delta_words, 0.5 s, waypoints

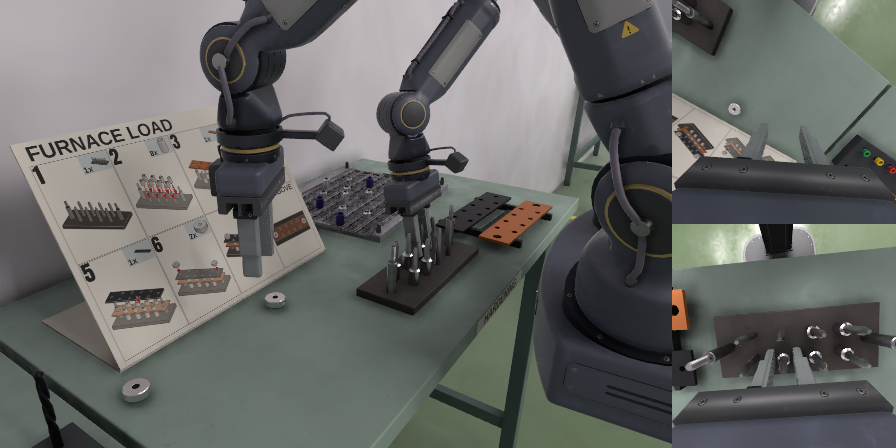R 141 379 799, 16 98 -12, -58 0 -81, 25. L -92 272 549, 0 100 0, -13 0 -99, 44. Base. Camera 418, 0 39 92, 100 1 0

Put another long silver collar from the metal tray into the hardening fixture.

R left 5 up 76 away 14 tipaway 0 L right 0 B500500500
